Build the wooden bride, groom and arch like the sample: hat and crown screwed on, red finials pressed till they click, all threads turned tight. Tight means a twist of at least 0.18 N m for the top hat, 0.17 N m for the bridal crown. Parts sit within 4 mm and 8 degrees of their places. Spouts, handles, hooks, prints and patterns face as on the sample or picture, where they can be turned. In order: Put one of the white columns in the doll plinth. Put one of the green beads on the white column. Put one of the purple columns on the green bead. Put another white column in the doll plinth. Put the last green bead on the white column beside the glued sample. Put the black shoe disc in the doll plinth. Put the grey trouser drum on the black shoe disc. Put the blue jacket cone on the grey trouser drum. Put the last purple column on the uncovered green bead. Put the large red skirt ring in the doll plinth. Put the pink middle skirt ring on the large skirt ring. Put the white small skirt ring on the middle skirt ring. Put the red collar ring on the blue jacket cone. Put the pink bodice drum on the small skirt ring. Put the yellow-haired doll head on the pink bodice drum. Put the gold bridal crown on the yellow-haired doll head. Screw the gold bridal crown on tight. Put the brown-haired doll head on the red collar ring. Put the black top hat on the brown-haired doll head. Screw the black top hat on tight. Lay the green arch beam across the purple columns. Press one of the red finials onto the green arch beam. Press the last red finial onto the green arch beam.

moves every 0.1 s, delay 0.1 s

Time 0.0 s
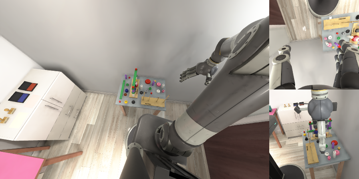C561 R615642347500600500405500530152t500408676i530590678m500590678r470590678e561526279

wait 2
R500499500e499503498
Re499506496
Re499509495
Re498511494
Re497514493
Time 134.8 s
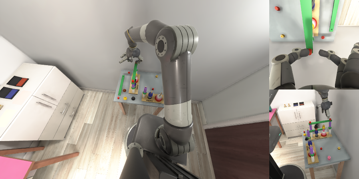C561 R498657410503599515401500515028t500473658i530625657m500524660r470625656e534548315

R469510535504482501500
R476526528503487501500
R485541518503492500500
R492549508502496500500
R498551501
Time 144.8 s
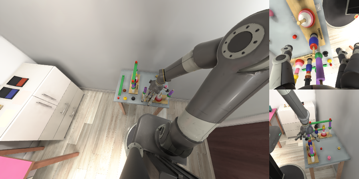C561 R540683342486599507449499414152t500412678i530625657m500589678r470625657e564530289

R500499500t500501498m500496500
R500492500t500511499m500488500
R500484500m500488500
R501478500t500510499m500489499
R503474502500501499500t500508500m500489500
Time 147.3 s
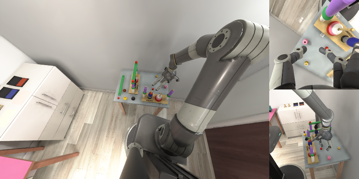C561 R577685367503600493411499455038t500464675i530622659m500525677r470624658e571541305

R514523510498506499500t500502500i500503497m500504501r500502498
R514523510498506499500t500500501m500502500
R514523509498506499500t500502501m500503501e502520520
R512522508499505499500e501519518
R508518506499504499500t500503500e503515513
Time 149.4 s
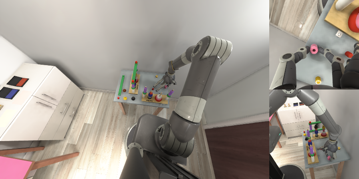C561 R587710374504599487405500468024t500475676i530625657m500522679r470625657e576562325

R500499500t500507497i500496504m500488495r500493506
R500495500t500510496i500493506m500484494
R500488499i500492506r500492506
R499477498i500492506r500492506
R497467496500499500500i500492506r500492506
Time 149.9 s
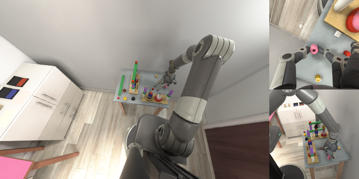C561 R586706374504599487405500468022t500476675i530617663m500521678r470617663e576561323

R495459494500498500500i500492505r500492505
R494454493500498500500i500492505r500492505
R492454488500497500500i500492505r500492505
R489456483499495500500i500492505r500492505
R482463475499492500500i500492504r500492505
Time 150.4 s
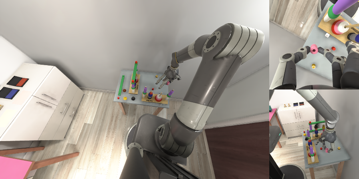C561 R583683369505599488407500464022t500476675i530606670m500521678r470605671e572545310

R477471468499490500500i500491504r500493504
R475475464499489500500i500492504
R474476464499489500500
R474479464499489500500
R475485465499490500500
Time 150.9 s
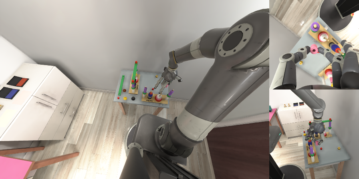C561 R570667351508599489416501446022t500476675i530595676m500521678r470598676e563530290

R479501472499492501500
R485515481499494501500
R493518491
R498513497499499500500
R500506499
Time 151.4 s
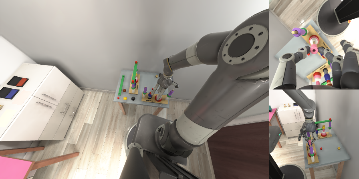C561 R562670340509599490423500437022t500476675i530594676m500521678r470597676e559526282

hold
R500500500
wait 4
R501503501500500501500
R501507501
R501509501
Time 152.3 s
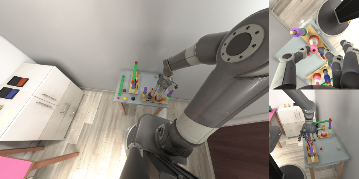C561 R562672340509599489423500437022t500476675i530594676m500521678r470597676e560527284

R500511500
R500518499
R500526500
R500530500
R500530500t500507498m500488496
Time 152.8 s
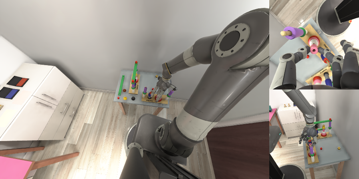C561 R562681340508599489423499437022t500476675i530594676m500521678r470597676e562531292

R500522500t500502499m500496499
R500513500t500499500m500501500e498506510
R500506499t500498500m500502500e497502504
Rt500497500m500503500e499500500
Rt500496500m500504500
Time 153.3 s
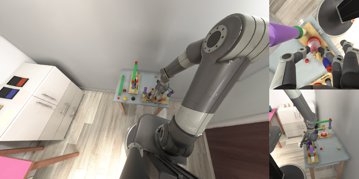C561 R562691340508599489423499437025t500475676i530594676m500523678r470597676e562536300

Rt500496500
Ri500514493m500503500r500512493
R500498500t500496500i500517491m500504500r500519488
R500492500t500493500i500517490m500507500r500520487
R500484500i500516489r500515489
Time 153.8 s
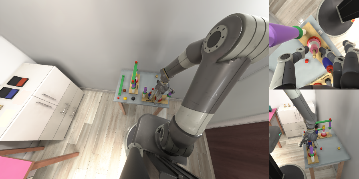C561 R562691340508599489423499437034t500470676i530604672m500528678r470606671e562535300

R499471499i500514489r500510492
R495461497i500511491r500507494
R484462488500502500500i500507495
R471472480500503500500
R461491477500504500500
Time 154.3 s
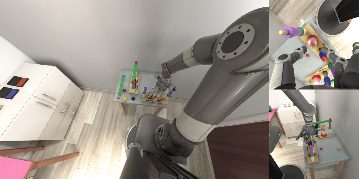C561 R559675337508599490422500437046t500464676i530623658m500534678r470623658e558527285

R457508477499504500500r500501499
R456515480499504501500
R455516482500505501500
R453517485500505500500
R452517490499505500500
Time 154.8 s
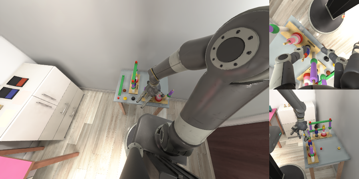C561 R536677325508599489417500444046t500464676i530624657m500534678r470624657e551526282

R451517495499505501500
R452516499500505501500
R452516504500505501500
R452516509500505501500
R454516515500505501500e472519524
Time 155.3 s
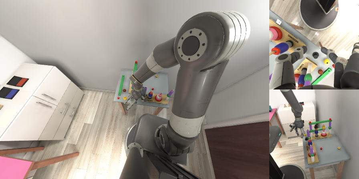C561 R509687323507599488412501453046t500464676i530624657m500534678r470625657e539533297

R455516519501505501500e472520523
R457516523501504501500e475523524
R461516525500504501500
R469517523500504501500
R478517519
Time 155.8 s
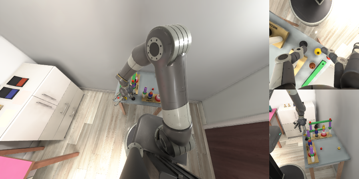C561 R484696334506599487408501461046t500464676i530624657m500534678r470625657e525545310

R488515511501501501500
R496512505
R500506502
hold
hold
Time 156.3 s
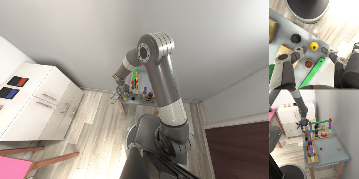C561 R478703339505599487407500464046t500464676i530624657m500534678r470625657e519553316

hold
hold
R499505500
R499511499
R499516499
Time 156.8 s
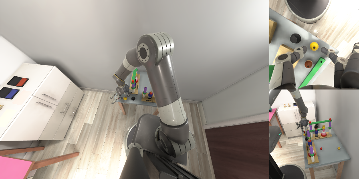C561 R477705339505599487407500463046t500464676i530624657m500534678r470625657e519553316

R500519500t500504500m500495500
R500515500t500505500
R500510500m500495500
Rt500505500m500495500
R501501500t500504500m500495500
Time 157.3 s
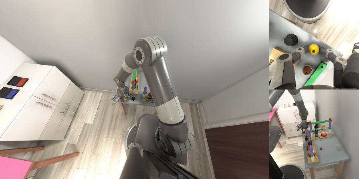C561 R477713339505599487407500463037t500468676i530624657m500529678r470625657e516559320

Rt500504500m500495500
Rt500501500m500497499
R500499500t500504499i500497503m500492498r500497503
R500494500t500508497i500493506m500487495r500493506
R501488499t500509497i500493506m500485495r500493506
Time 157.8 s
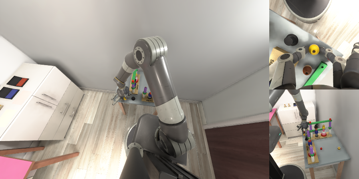C561 R477712339505599487407500463032t500470676i530623658m500526678r470624658e516559320

R504477496t500511497i500492506m500485495r500492506
R510469492500499500500i500492506r500492506
R521470483500497500500i500492506r500492506
R532475476499496500500t500510497i500492505r500492505
R539478475499496499500i500492505r500492505
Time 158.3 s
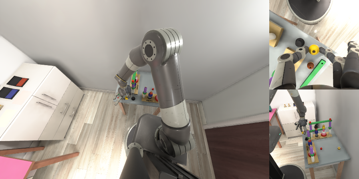C561 R484699334505599488408500461031t500471675i530612668m500525678r470612667e523548313

R542479477500496499500i500493504r500492505
R544480480500495500500i500492504r500492505
R546480484499495500500r500492505
R547480490499495499500i500494503r500494503
R547480495499495499500i500494503
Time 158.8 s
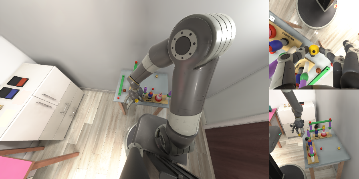C561 R508687323506599489412500453031t500471675i530600674m500525678r470600674e538534298

R547480499499495499500
R548480504499495499500r500498501
R547480509499495499500
R546480513500496499500
R544480517500496499500
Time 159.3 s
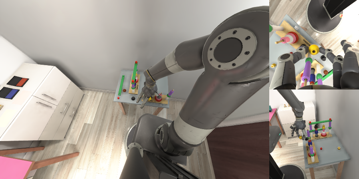C561 R535676325507599489417500444031t500471675i530595676m500525678r470596676e550526282

R543480519500496499500
R543482523500496499500
R540486524500496499500
R532500521500497499500
R522515515500498499500
